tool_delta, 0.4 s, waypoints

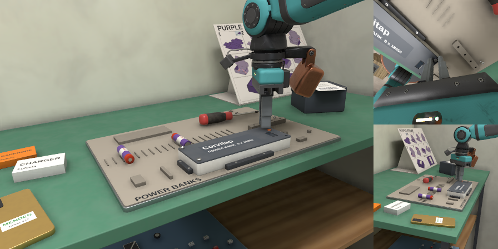R 165 206 613, 0 100 -1, 8 1 100, 13. Camera 1106, -2 32 95, 100 5 0

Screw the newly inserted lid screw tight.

R500500500500500386500
